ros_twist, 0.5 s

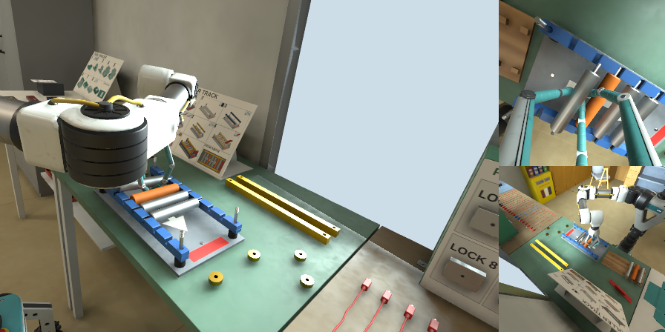R 482 -195 46, -4 0 -100, 15 -99 0, 20, tips 0 -26 198, 11 6 198, -10 5 198. Base. Camera 210 -890 453, 62 68 -38, 77 -62 16

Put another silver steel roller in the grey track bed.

twist: {linear: {x: 0.000, y: 0.006, z: 0.017}, angular: {x: 0.00, y: 0.00, z: 0.00}}
gripper: {position: 0.050}
thumb: {thumb_x: 0.000, thumb_y: -0.002, thumb_z: 0.000}
index: {index_x: 0.006, index_y: 0.003, index_z: 0.000}
middle: {middle_x: -0.002, middle_y: 0.002, middle_z: 0.000}
cmd_vel: {linear: {x: 0.000, y: 0.000}, angular: {z: 0.000}}
